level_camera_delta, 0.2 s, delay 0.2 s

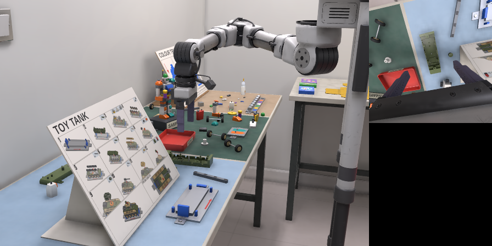R 7 388 1316, 0 100 0, -26 0 -96, 110. Base. Camera 520, 0 28 96, 100 -1 0

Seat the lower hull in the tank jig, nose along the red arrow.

R500564500500500500500
